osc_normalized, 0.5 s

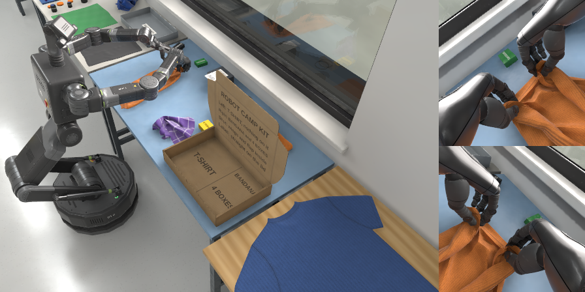R 701 11 40, -8 19 -98, 87 49 3, 0, tips 17 43 122, 21 59 125, 4 59 124, -13 54 122, -28 56 109. L 680 110 41, -1 -18 -98, -97 23 -3, 2, tips 16 -43 122, 20 -60 125, 4 -61 125, -13 -55 121, -28 -56 109. Base. Camera -168 -1655 1385, 39 56 -74, 82 -57 1

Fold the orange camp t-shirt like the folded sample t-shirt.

[-0.203, -0.035, 0.205, 0.027, -0.139, -0.003, 1.00, 0.000, 0.000, 0.000, 0.002, -0.007, 0.000, 0.001, -0.009, 0.002, 0.000, 0.000, 0.000, 0.000, -0.006, 0.000, -0.200, -0.039, 0.209, 0.023, -0.131, 0.002, 1.00, 0.000, 0.000, 0.000, 0.000, 0.000, 0.000, 0.002, 0.007, -0.005, 0.000, 0.000, 0.000, 0.000, 0.000, 0.000, 0.000, 0.000, 0.000]
